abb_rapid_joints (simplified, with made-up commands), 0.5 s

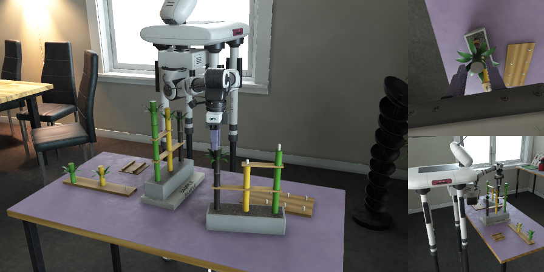R joints -75 104 84 63 80 102 87, 700 430 317, 0 0 -100, -97 -25 0, 35. Torso joints 684. Base. Camera 1712 898 761, -84 -42 -35, -45 89 -1
MoveAbsJ [-75.3,103.7,84.0,62.5,80.3,101.6,86.5], v10, fine, tool0;
g_MoveTo 35.3;
Set_torso [683.6];
Set_base [0.0,0.0,0.0];

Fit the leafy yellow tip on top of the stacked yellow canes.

MoveAbsJ [-65.5,108.0,82.8,58.6,77.8,105.2,79.5], v300, fine, tool0;
Set_base [-0.1,-0.2,0.0];
